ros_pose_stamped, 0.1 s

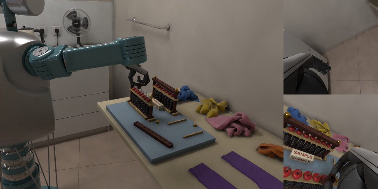R 487 -339 973, 0 0 -100, 58 -81 0, 4, tips 18 33 106, 18 60 108, 6 44 63. L 318 345 825, -14 -1 -99, -99 0 14, 96, tips 15 12 123, 21 -106 124, 4 -106 125. Base. Camera -330 -959 1385, 74 54 -40, 61 -79 4
right_pose: {position: {x: 0.4868, y: -0.3387, z: 0.9729}, orientation: {x: -0.952, y: -0.305, z: -0.001, w: 0.001}}
right_gripper: {position: 0.0045}
right_thumb: {thumb_x: 0.0180, thumb_y: 0.0326, thumb_z: 0.1060}
right_index: {index_x: 0.0181, index_y: 0.0599, index_z: 0.1076}
right_middle: {middle_x: 0.0062, middle_y: 0.0443, middle_z: 0.0631}
left_pose: {position: {x: 0.3175, y: 0.3447, z: 0.8246}, orientation: {x: 0.706, y: -0.705, z: -0.047, w: 0.051}}
left_gripper: {position: 0.0960}
left_thumb: {thumb_x: 0.0151, thumb_y: 0.0120, thumb_z: 0.1231}
left_index: {index_x: 0.0212, index_y: -0.1056, index_z: 0.1242}
left_middle: {middle_x: 0.0041, middle_y: -0.1062, middle_z: 0.1253}
base: {forward: 0.0000, left: 0.0000, turn_left: 0.000}

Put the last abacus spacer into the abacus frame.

right_pose: {position: {x: 0.4848, y: -0.3624, z: 0.9788}, orientation: {x: -0.924, y: -0.383, z: -0.001, w: 0.001}}
right_gripper: {position: 0.0000}
right_thumb: {thumb_x: 0.0179, thumb_y: 0.0365, thumb_z: 0.1035}
right_index: {index_x: 0.0193, index_y: 0.0540, index_z: 0.1046}
right_middle: {middle_x: 0.0062, middle_y: 0.0444, middle_z: 0.0631}
left_pose: {position: {x: 0.3176, y: 0.3448, z: 0.8249}, orientation: {x: 0.706, y: -0.705, z: -0.048, w: 0.051}}
